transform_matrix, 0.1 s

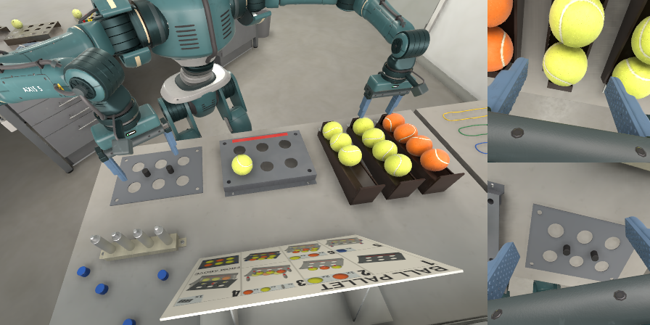R 399 -318 239, 0 0 -100, 0 -100 0, 110. L 539 339 132, -1 0 -100, -46 -89 1, 80. Base. Camera 791 -307 626, -53 31 -79, 57 82 -6
right matrix: 1.000 -0.001 0.000 0.399 -0.001 -1.000 0.000 -0.318 0.000 0.000 -1.000 0.239; gripper: 0.110
left matrix: 0.889 -0.458 -0.007 0.539 -0.458 -0.889 -0.003 0.339 -0.005 0.006 -1.000 0.132; gripper: 0.080
base: 0.000 0.000 0.000

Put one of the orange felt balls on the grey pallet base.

left matrix: 0.889 -0.457 -0.003 0.555 -0.457 -0.889 0.001 0.390 -0.003 0.000 -1.000 0.130
